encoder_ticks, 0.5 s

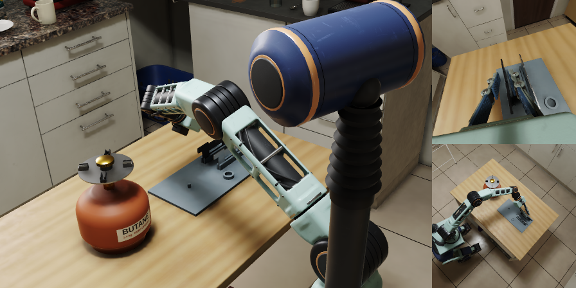R joints -14 53 -20 64 141 -58 96, 721 -164 98, 21 -73 -65, -96 -28 0, 24. Torso joints 228. Base. Camera -485 600 894, 73 -46 -51, -56 -83 -4
1887,2651,1819,2779,3656,1384,3143,24,228,0,0,2048

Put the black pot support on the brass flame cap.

1880,2682,1815,2797,3641,1416,3189,24,228,0,0,2048
